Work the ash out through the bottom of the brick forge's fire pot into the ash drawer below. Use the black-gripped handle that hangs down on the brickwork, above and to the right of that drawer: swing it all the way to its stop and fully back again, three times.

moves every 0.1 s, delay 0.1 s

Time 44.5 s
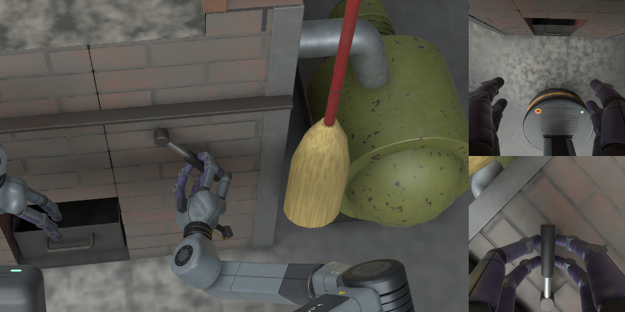C556 R494867492504516599430571492017t522484673i522520675m478519675r478483675e568797383 L401838437500600500599500512151t522588676i522412676m478412676r478588676e316786375

R485509495498500519500e496504503
R484508495498500520500
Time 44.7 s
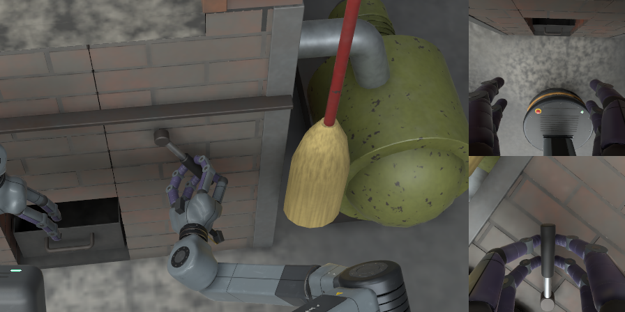C556 R490869491502518598420560490017t522484674i522520675m478519675r478483675e567799383 L401838437500600500599500512151t522588676i522412676m478412676r478588676e316786375

R483507495498500520500
R483505495498500520500
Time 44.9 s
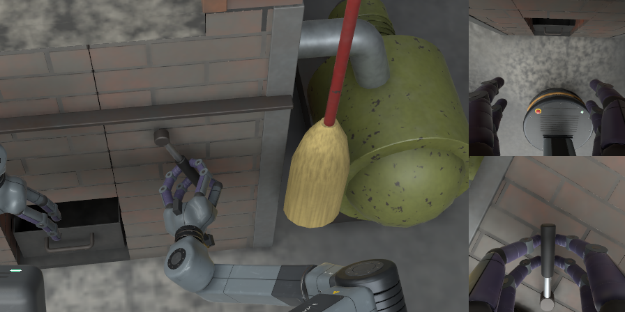C556 R488871491500520598415551490017t522484673i522520675m478519675r478483675e566800384 L401838437500600500599500512151t522588676i522412676m478412676r478588676e316786375

R483504495498501520500
R482503495498501520500
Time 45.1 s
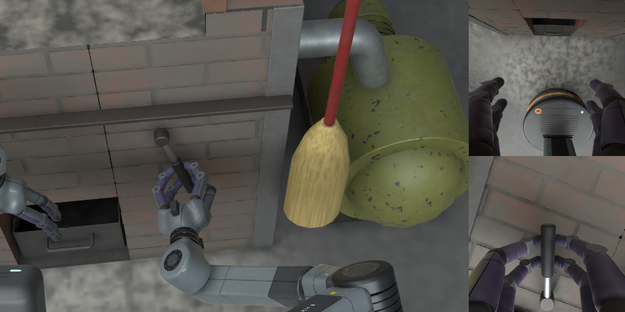C556 R483873490496521598407534489017t522484674i522520675m478519675r478483675e565802384 L401838437500600500599500512151t522588676i522412676m478412676r478588676e316786375

R481502495498500520500i500454473
R484500495498500518500e497503502
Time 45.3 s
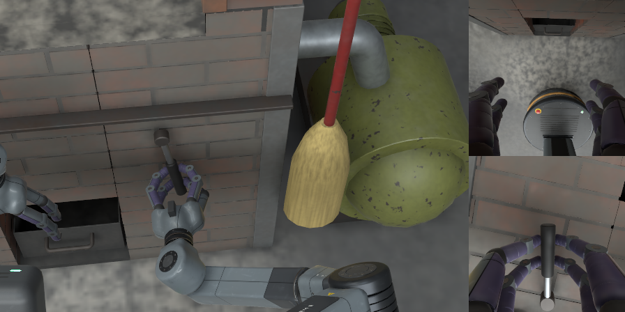C556 R479874490494522597403523489017t522484674i522520675m478519675r478483675e564804385 L401838437500600500599500512151t522588676i522412676m478412676r478588676e316786375

R487499495498500514500
R495499496
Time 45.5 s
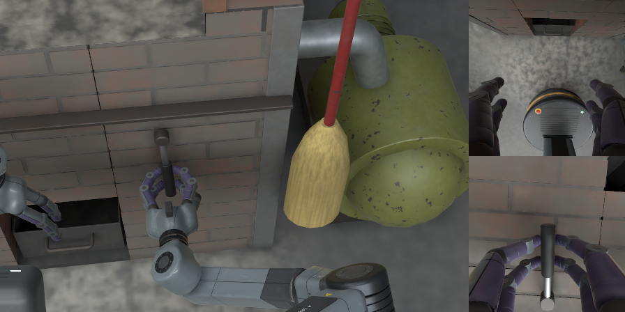C556 R474875489490522597401506488017t522484674i522520675m478519675r478483675e563805385 L401838437500600500599500512151t522588676i522412676m478412676r478588676e316786375

R503498497500500498500
R510498498501500490500
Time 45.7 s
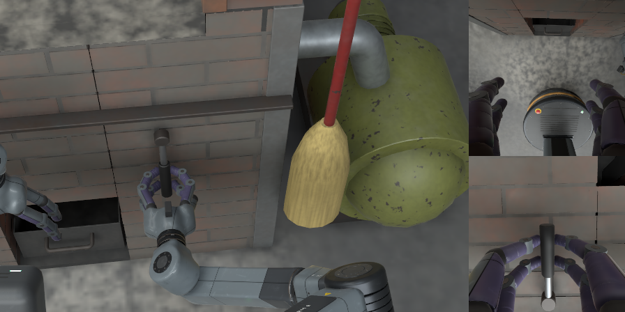C556 R473875489489523597401500488017t522483674i522519675m478519675r478483675e563805385 L401838437500600500599500512151t522588676i522412676m478412676r478588676e316786375

R517497499502500484500
R520495499502500481500
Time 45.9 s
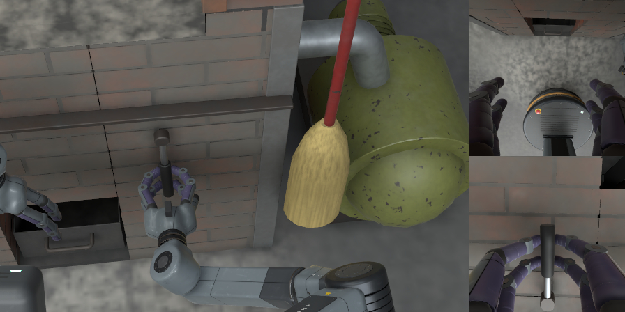C556 R475875489490523597401507488017t522483674i522519675m478519675r478483675e563804385 L401838437500600500599500512151t522588676i522412676m478412676r478588676e316786375

R521493499503500480500
R520492499503500480500
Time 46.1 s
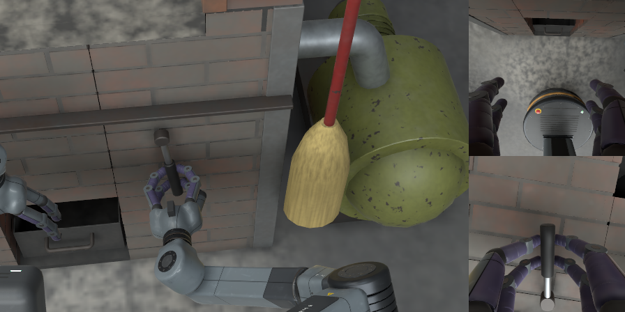C556 R479874490493522597403521488017t522483674i522519675m478519675r478483675e564803385 L401838437500600500599500512151t522588676i522412676m478412676r478588676e316786375

R520490499502501480500e506490498
R519488499502501480500e506489499
